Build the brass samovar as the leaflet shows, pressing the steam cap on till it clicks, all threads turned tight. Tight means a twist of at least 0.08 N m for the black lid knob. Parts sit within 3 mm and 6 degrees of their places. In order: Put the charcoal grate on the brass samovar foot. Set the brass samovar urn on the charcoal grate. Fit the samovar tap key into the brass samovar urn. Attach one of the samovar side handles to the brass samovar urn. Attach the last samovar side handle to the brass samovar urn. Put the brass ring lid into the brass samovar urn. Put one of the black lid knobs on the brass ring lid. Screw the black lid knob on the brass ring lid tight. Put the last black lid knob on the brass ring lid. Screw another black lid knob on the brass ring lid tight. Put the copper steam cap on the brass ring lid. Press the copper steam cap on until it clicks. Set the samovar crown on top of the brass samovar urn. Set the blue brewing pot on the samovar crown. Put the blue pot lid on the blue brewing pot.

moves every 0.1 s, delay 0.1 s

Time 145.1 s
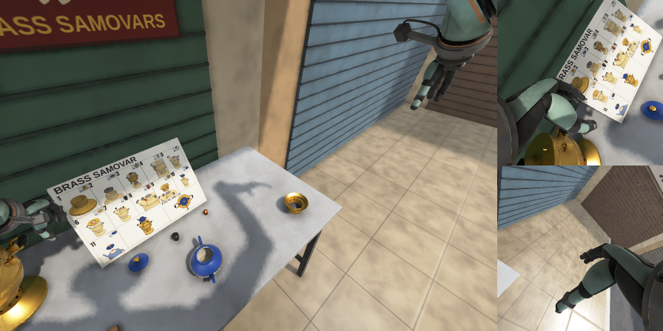C539 R596540356500600501581500558081t513490603i518589604m503590605e609513275 L384608320501600500538500407042t513488605i520434606m505434605e364546230

L533526520500502500500
L535526521501502500500
L535526521501503501500
L535525520500503501500
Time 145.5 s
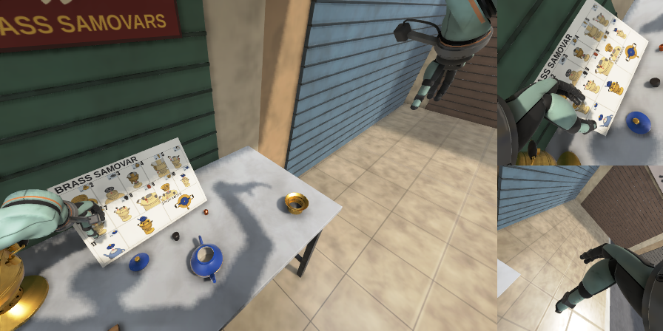C539 R596540356500600501581499558081t513490603i518589604m503590605e609513275 L399620329501600500535499406042t513488605i520434606m505434605e367564243

L535525520500503500500
L534526520501502500500
L534526520501502500500
L534527520501503500500
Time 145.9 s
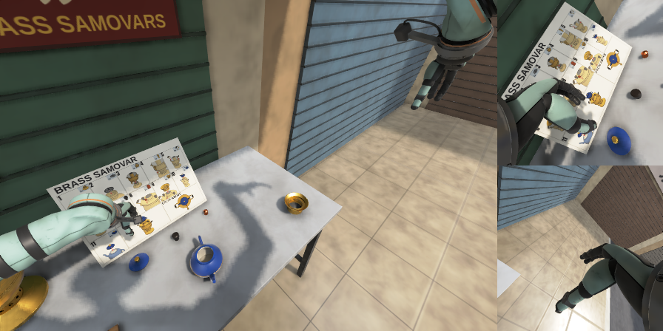C539 R596540356500600501581499558081t513490603i518589604m503590605e609513275 L414632339500600499531499405042t513488605i520434606m505434605e375579255

L533528520500503500500
L531529519500502500500
L529530517501502500500
L522531513
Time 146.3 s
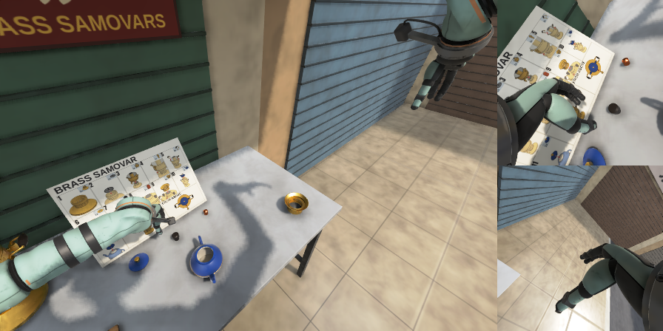C539 R596540356500600501581499558081t513490603i518589604m503590605e609513275 L427644347500600499528499404042t513488605i520434606m505434605e388590266

L514528508501501500500e520512510
L506517503
hold
hold
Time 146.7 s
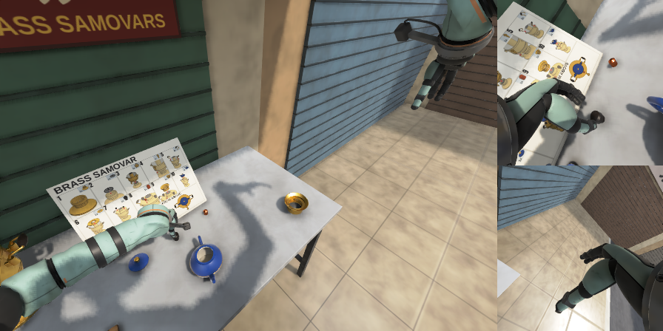C539 R596540355500600501581500558081t513490603i518589604m503590605e609513275 L434656351499600499526499403042t513488605i520434606m505434605e396595270

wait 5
L499498499
hold
hold
L498511499
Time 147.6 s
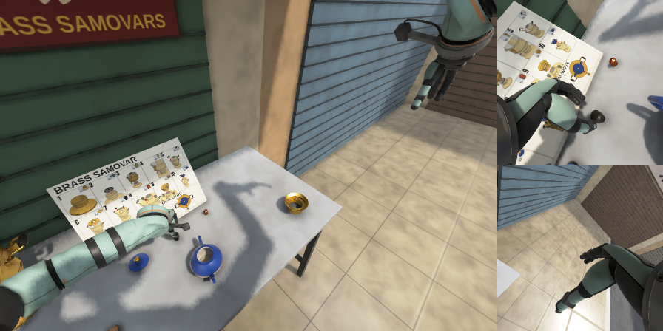C539 R596540356500600501581499558081t513490603i518589604m503590605e609513275 L434655351500600500526500403042t513488605i520434606m505434605e396595270

L496522498
L497522498
L498516499
L499508499
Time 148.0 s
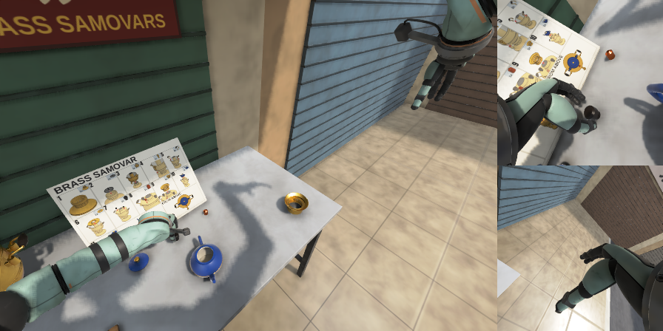C539 R596540356500600501581500558081t513490603i518589604m503590605e609513275 L433662351500600499526500403042t513488605i520434606m505434605e398598269

hold
L500499499
hold
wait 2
Lt500495500i500505500m500505500
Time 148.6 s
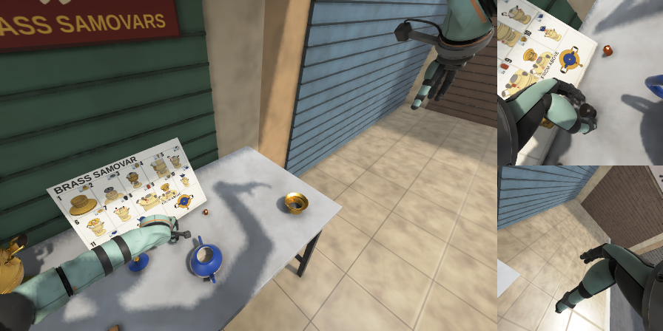C539 R596540356500600501581499558081t513490603i518589604m503590605e609513275 L433666351500600500526500403042t513488605i520434606m505434605e399599269

hold
Lt500495500i500506500m500505500
Lt500495500i500507500m500505500
Lt500496500i500506500m500505500
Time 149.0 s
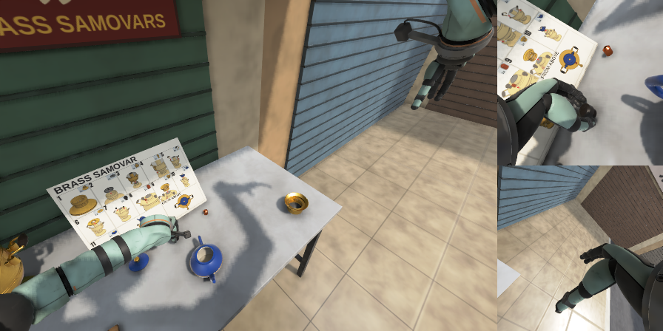C539 R596540356500600501581499558081t513490603i518589604m503590605e609513275 L433666351500600500526500403031t513483605i520439606m505439605e399599269

Lt500496500i500507500m500505500
Lt500495500i500507500m500505500
Lt500495500i500507500m500505500
Lt500500499i500502499m500505500
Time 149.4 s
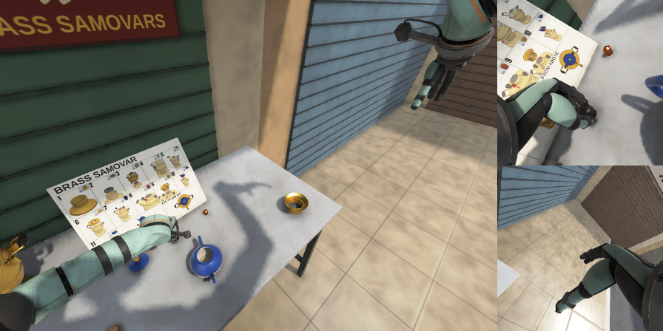C539 R596540356500600501581499558081t513490603i518589604m503590605e609513275 L433666351500600500526500403022t513479605i520446606m505444605e399599269

Lm500505500
Lt500493499i499506499m500501500
Lt501486497i499508498m500502498
Lt501483497i499509498m500503498
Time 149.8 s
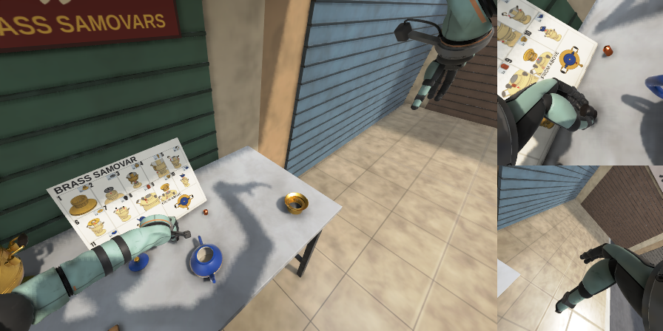C539 R596540356500600501581500558081t513490603i518589604m503590605e609513275 L433666351500600500526500403020t513481604i520448606m505448606e399599269

hold
Li498509497m500505498
Lt503486496
hold
